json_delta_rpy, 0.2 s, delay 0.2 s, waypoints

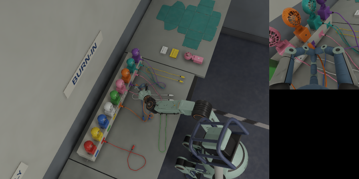R 627 -149 138, 68 -61 -40, -66 -28 -69, 1, tips 0 -5 130, 8 5 133, -9 4 133. Base. Camera 211 709 1868, 22 -42 -88, -92 -40 -4

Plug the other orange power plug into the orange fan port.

{"arm": {"position": {"x": 25.0, "y": -32.8, "z": 0.0}, "rotation": {"roll": -9.5, "pitch": 8.9, "yaw": 10.6}, "thumb": {"thumb_x": 0.0, "thumb_y": 5.5, "thumb_z": -3.2}, "index": {"index_x": -11.9, "index_y": -7.0, "index_z": -10.2}, "middle": {"middle_x": 14.0, "middle_y": -6.0, "middle_z": -11.0}}, "base": {"forward": 0.3, "left": 0.0, "turn_left": 0.0}}
